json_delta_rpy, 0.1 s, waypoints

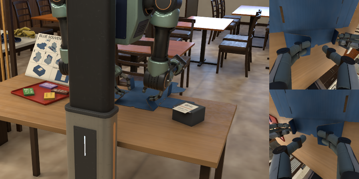R 380 -71 71, -5 60 -80, -5 -80 -60, 34, tips 0 -29 145, 12 16 145, -12 27 146. L 381 68 72, -6 -60 -80, 3 -80 60, 34, tips 0 29 146, 12 -17 144, -12 -27 147. Base. Camera -1281 -653 715, 88 35 -33, 38 -92 3

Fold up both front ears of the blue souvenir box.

{"right": {"position": {"x": -0.5, "y": 20.4, "z": -29.9}, "rotation": {"roll": 7.6, "pitch": -0.1, "yaw": -0.8}, "grip": 0.31, "thumb": {"thumb_x": 0.0, "thumb_y": 0.3, "thumb_z": 0.1}, "index": {"index_x": 0.0, "index_y": 10.5, "index_z": 2.1}, "middle": {"middle_x": 0.0, "middle_y": 1.0, "middle_z": 0.0}}, "left": {"position": {"x": -0.6, "y": -20.2, "z": -31.0}, "rotation": {"roll": -7.7, "pitch": 0.0, "yaw": 0.7}, "grip": 0.32, "thumb": {"thumb_x": 0.0, "thumb_y": -0.1, "thumb_z": 0.0}, "index": {"index_x": 0.0, "index_y": -10.5, "index_z": 2.5}, "middle": {"middle_x": 0.0, "middle_y": -2.0, "middle_z": 0.0}}, "base": {"forward": 0.2, "left": 0.1, "turn_left": 0.0}}
